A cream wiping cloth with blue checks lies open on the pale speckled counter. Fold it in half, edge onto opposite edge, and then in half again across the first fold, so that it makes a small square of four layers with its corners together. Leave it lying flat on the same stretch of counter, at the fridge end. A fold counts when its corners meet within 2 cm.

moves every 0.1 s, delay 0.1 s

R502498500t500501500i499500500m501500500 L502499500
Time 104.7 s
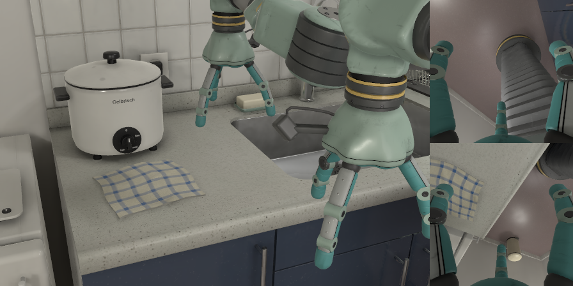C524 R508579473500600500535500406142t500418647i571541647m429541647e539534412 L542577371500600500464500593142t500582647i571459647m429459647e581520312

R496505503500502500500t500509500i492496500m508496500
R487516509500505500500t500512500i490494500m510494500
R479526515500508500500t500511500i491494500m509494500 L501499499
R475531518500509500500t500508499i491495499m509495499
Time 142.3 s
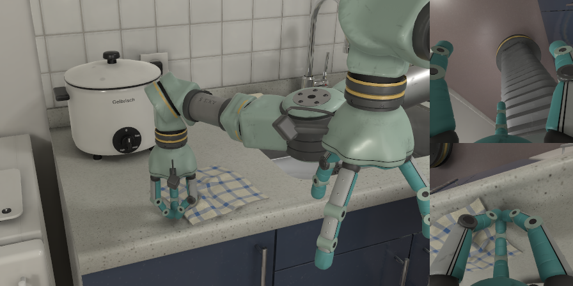C524 R481627459500600500408500540002t500492646i505505646m491505646e538562417 L542577371500600500464500593142t500582647i571459647m429459647e581520312

R508477513500475500500t500465500i533518501m470518501
R511484518500472500500t500476498m479512499
R512490522500471500500t500490499e495484507
R513494523500470500500t500497500i504502499
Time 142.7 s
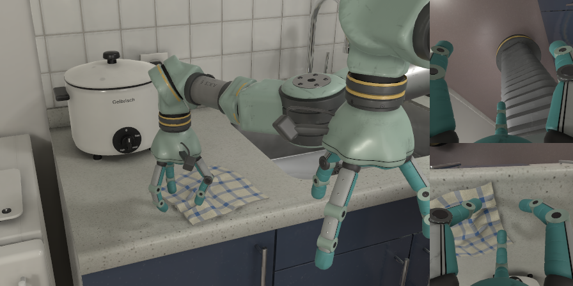C524 R484620463500600500401500511073t500455647i538522648m462523647e537556417 L542577371500600500464500593142t500582647i571459647m429459647e581520312

R513496524500470500500m499500500
R514496524500470500500t500501500
R514496525501470500500m501499500
R514497524500470500500
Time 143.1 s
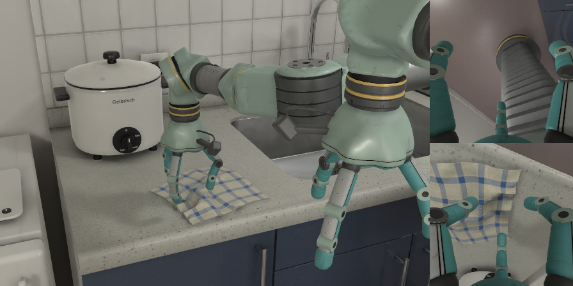C524 R488619472500600500403500475077t500454647i540523647m460524647e535551420 L542577371500600500464500593142t500582647i571459647m429459647e581520312

R513497524500470500500t500501500i499499500m501499500
R511497519500475500500
R507497511
hold
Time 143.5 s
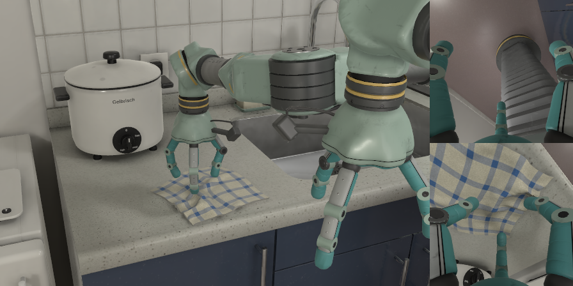C524 R492619479500600500416500445075t500454647i539523647m461523647e534548424 L542577371500600500464500593142t500582647i571459647m429459647e581520312

hold
hold
hold
R502500499500501500500t500496500i504502500m496502500
R503502498500502500500t500488500i511506500m489506500
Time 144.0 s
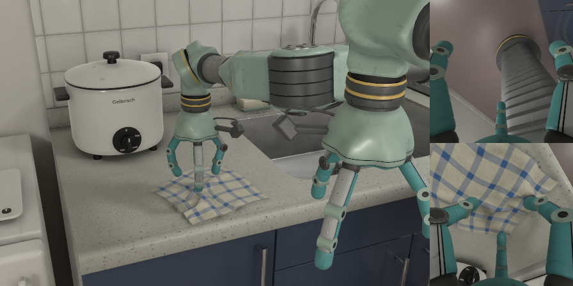C524 R492619480500600500418500443075t500454647i539522647m461523647e534548424 L542577371500600500464500593142t500582647i571459647m429459647e581520312

R503504497500504500500t500484500i514508500m486508500
R503505497500504501500
R503505497500505501500
R504505497500505500500
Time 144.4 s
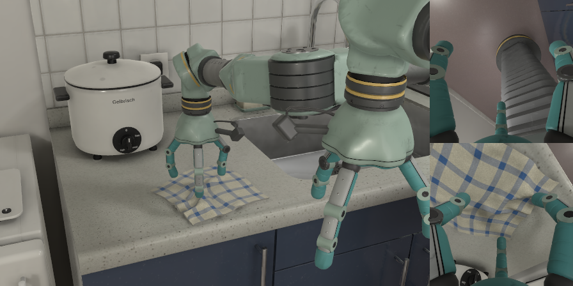C524 R493621479500600500416500446105t500439647i552530647m448530647e534550423 L542577371500600500464500593142t500582647i571459647m429459647e581520312

R504504497500505500500
R503504496500504500500
R503504496500504500500
R503505496500504500500
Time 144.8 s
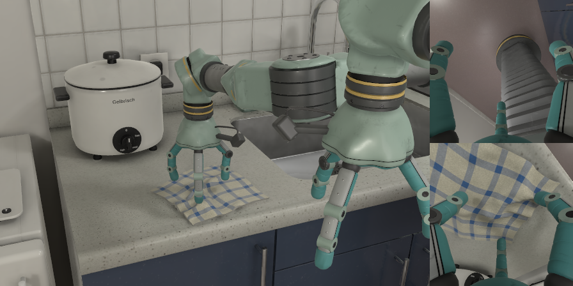C524 R493623478500600500413500451107t500438647i553530647m447531647e535552422 L542577371500600500464500593142t500582647i571459647m429459647e581520312

hold
hold
hold
hold
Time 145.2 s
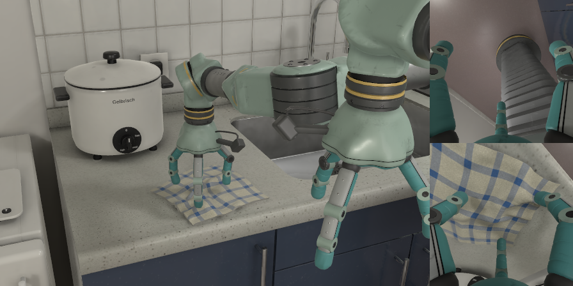C524 R494624478500600500411500454107t500438647i553530647m447531647e535553421 L542577371500600500464500593142t500582647i571459647m429459647e581520312

R502504500501501500500
R501510500
R501514499
R501513499
R502508500
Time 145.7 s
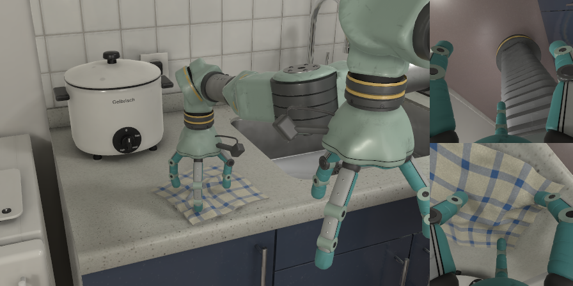C524 R494628478500600501411501455107t500438647i553530647m447531647e535557422 L542577371500600500464500593142t500582647i571459647m429459647e581520312

R502503500
hold
hold
R501500499
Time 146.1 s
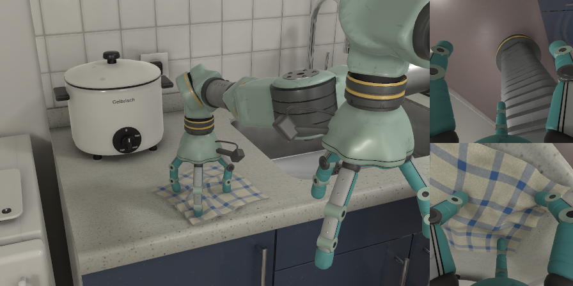C524 R494629478500600500411500455108t500438647i553531647m447531647e535558422 L542577371500600500464500593142t500582647i571459647m429459647e581520312

R501501499500500501500
Ri501500500
R501501499500500500500
hold
hold
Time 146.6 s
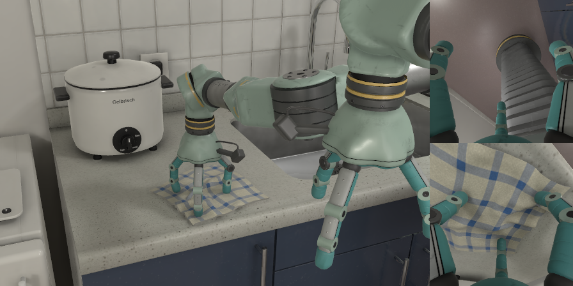C524 R494629478499600500411499455108t500438647i554531647m446531647e535558422 L542577371500600500464500593142t500582647i571459647m429459647e581520312

hold
R501499500500500500500i500501500
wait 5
Rm499500500
hold
hold
hold
Rt500501499i500500499
R501498500
Rt500497500i503502500m496502500
R502499499t500488501i511506501m488507500
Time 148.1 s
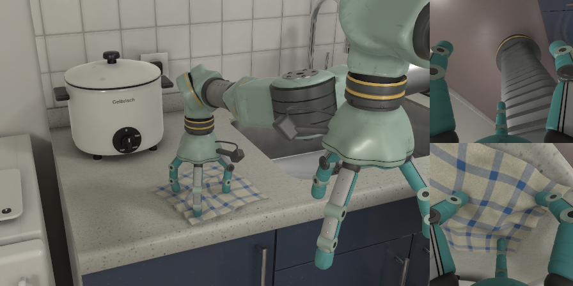C524 R493629478499600500411499455108t500439646i554531646m446531647e535558422 L542577371500600500464500593142t500582647i571459647m429459647e581520312

R502500499t500487501i513507501m484509499
R502501499501500499500t500489500i509505500m485509498
Rt500492499i504503499m492505498
Ri502501499m501500500
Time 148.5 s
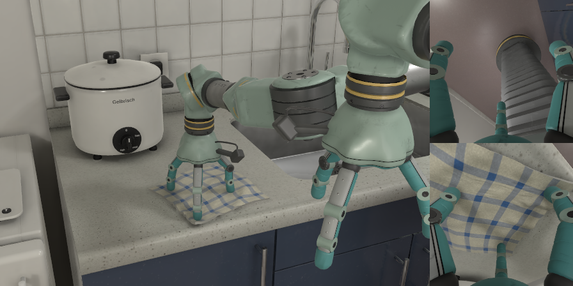C524 R494630478500600500411500455139t500425647i566538647m429541646e535558422 L542577371500600500464500593142t500582647i571459647m429459647e581520312

Rt500497499m504497501
Rm504497501
Rt500501500m503498501
Rt500502501m503499501
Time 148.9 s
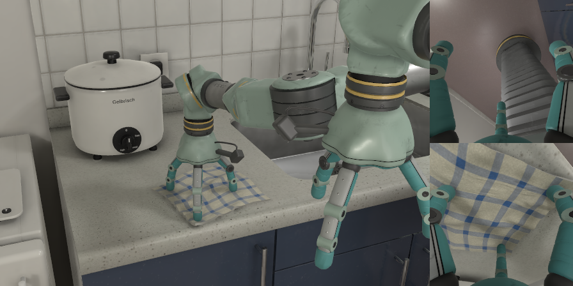C524 R494630478500600500411500455140t500422646i567539646m432539646e535558422 L542577371500600500464500593142t500582647i571459647m429459647e581520312

Ri500501501
Rm503499501
hold
Rt500501500i499500501
hold
Rt500501500i499499500
Ri498499500
Rm501499501
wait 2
R505500506500501500500
R509500515500504500500i498499500
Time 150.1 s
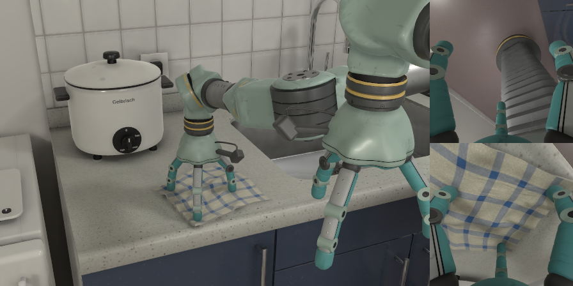C524 R494630478500600501411500455138t500423647i567539646m433538647e535558422 L542577371500600500464500593142t500582647i571459647m429459647e581520312

R512500523500506500500t500499500m501499500
R514500526500508500500
R515500527500508500500
R514500527500508500500
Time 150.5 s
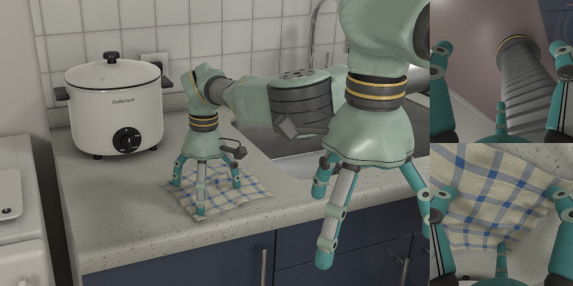C524 R497630485500600500408500461137t500423647i566538646m434538647e534558426 L542577371500600500464500593142t500582647i571459647m429459647e581520312

R511496521500506500500m500499500
R508490513
R504483505t500501500i500500501
R502476501m499500500
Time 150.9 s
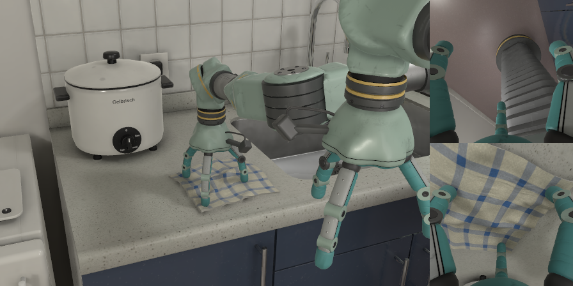C524 R500628491500600500406500467137t500422647i566538646m434538647e533557430 L542577371500600500464500593142t500582647i571459647m429459647e581520312

R501479499i501500500m499501500
R502486499
hold
hold
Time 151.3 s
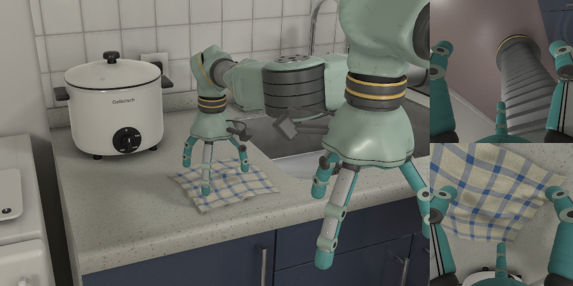C524 R500623491500600500406500467137t500423647i566538647m433538647e533553429 L542577371500600500464500593142t500582647i571459647m429459647e581520312

hold
hold
R500498503500495500500t500506500i495497500m505498500
R499497507500489500500t500512500i489494500m510494500
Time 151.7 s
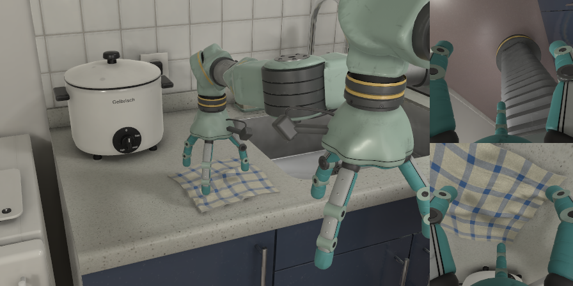C524 R500623491500600500406500467137t500424647i566538647m433538647e532553429 L542577371500600500464500593142t500582647i571459647m429459647e581520312

R499497511500485500500t500511500i490494500m510495500
R498497512500483501500t500508500i490495500m509495500
R498497512500483501500t500504500i490494500m509495500
R498497511500482500500t500504500i490494500m509494500
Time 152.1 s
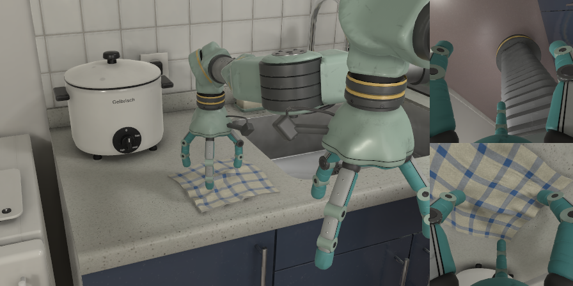C524 R499622495500600500413500451110t500436647i554531647m445532647e531552434 L542577371500600500464500593142t500582647i571459647m429459647e581520312

R499497511500482500500t500505500i490494500m509494500e497493513
R499497511500483500500t500507500i490494500m509494500
R499497511500483500500t500508500i490494500m510495500
R498497512500483500500t500509500i490494500m510495500
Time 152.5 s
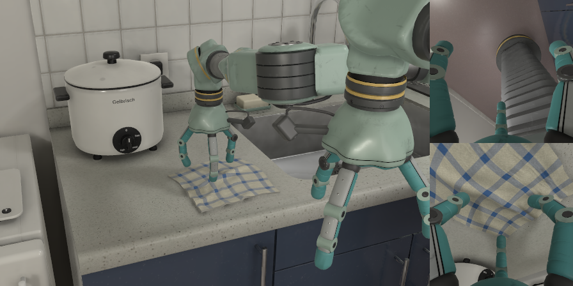C524 R498622499500600500425500434087t500443647i542524647m456525647e530549438 L542577371500600500464500593142t500582647i571459647m429459647e581520312

R498496511500483500500t500509500i489494500m510494500
R498497511500483501500t500508500i489494500m511494500
R499497511500482501500t500511500i491495500m511494500
R499497511500482500500t500512500i495497500m505497500
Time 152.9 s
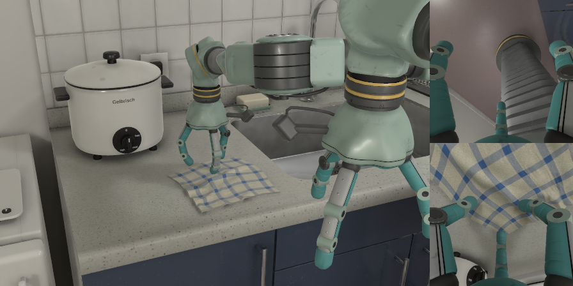C524 R497621503500600500440500420062t500454647i529517647m468518647e530547443 L542577371500600500464500593142t500582647i571459647m429459647e581520312

R499496512500483500500t500512500i497498500m505497500
R498496512500483500500t500503499i498499499m503498499
R498497512500483501500t500508498i488493496m513492496
R498497511500482500500t500504500i499500500m501499500
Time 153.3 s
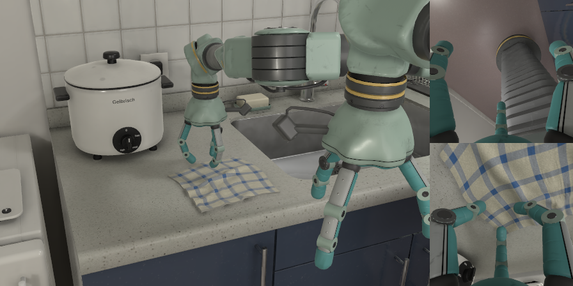C524 R496621507500600499458499409046t500465646i525514646m475515647e529545448 L542577371500600500464500593142t500582647i571459647m429459647e581520312

R499497511501483500500i502501501
R499497511501483500500t500501500i502501500m499501500
R499497511500483501500t500501500i503502500m498502500
R498497511500482501500i502501500m498501500
